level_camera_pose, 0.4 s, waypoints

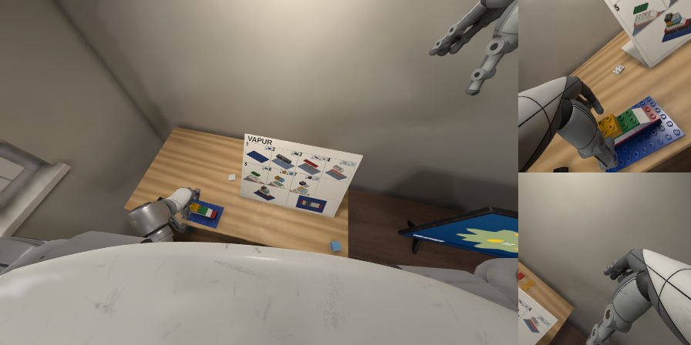R 360 190 328, 1 100 -1, 10 1 100, 104, tips 9 -10 133, 25 112 135, 7 113 135, -11 113 131. L -263 687 219, -1 100 -1, -26 -1 -96, 27, tips 15 -20 122, 17 -81 123, 7 -47 80, -11 -44 70. Base. Head 6 60. Camera 765, 0 88 48, 100 0 0
R590547332501600499510501600104t500500500i500500500m500500500r500500500 L434672305499600499474499404027t500500500i500500500m500500500r500500500 B500500500 E500500

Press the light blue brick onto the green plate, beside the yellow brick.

R590548332 L447664308499600499467499406027r500500501
